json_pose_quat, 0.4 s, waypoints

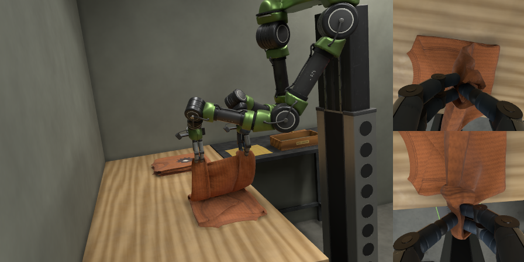R 346 -66 231, 0 0 -100, -10 -100 0, 1, tips 0 -8 144, 12 9 146, -12 11 146. L 550 -101 233, 0 1 -100, -10 -99 -1, 0, tips 0 8 144, 12 -6 145, -12 -5 146. Base. Camera 934 1261 646, -27 -94 -20, -95 30 -12
{"right": {"position": [0.346, -0.066, 0.231], "rotation": [0.001, -0.999, 0.049, -0.001], "gripper": 0.001, "thumb": [0.000, -0.008, 0.144], "index": [0.012, 0.009, 0.146], "middle": [-0.012, 0.011, 0.146]}, "left": {"position": [0.550, -0.101, 0.233], "rotation": [0.003, -0.999, 0.051, 0.001], "gripper": 0.000, "thumb": [0.000, 0.008, 0.144], "index": [0.012, -0.006, 0.145], "middle": [-0.012, -0.005, 0.146]}, "base": [0.000, 0.000, 0.000]}

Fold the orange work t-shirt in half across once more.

{"right": {"position": [0.346, -0.064, 0.231], "gripper": 0.000, "thumb": [0.000, 0.021, 0.124], "index": [0.012, -0.016, 0.132], "middle": [-0.012, -0.014, 0.133]}, "left": {"position": [0.550, -0.100, 0.233], "rotation": [0.002, -0.999, 0.050, 0.002], "thumb": [0.000, -0.023, 0.124], "index": [0.012, 0.016, 0.132], "middle": [-0.012, 0.021, 0.131]}}
